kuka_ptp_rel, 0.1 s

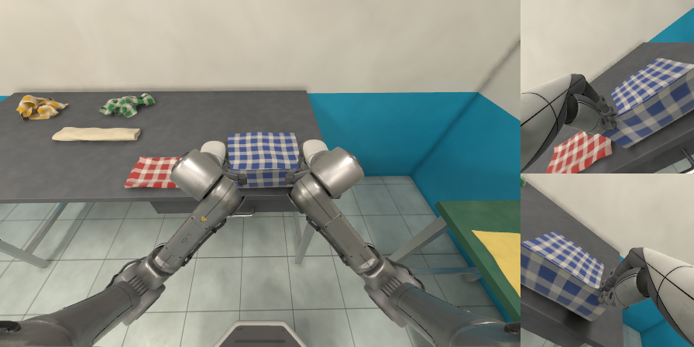R joints 22 16 -34 132 -10 -98 39, 569 -129 929, 31 0 -95, 95 1 31, 0, tips 17 42 135, 24 54 136, 7 56 137, -12 51 131. L joints 23 13 -37 131 -15 -100 41, 565 109 929, 31 0 -95, -95 -2 -31, 0, tips 17 -43 135, 26 -55 136, 6 -54 137, -11 -51 132. Torso joints 690. Base. Head 0 48. Camera 133 0 1386, 67 0 -75, 0 -100 0

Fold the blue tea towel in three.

R: PTP_REL {A1 0.72, A2 -0.22, A3 0.69, A4 -0.87, A5 1.25, A6 -0.61, A7 -0.20}
L: PTP_REL {A1 0.92, A2 -0.15, A3 0.66, A4 -0.82, A5 1.17, A6 -0.96, A7 -0.50}
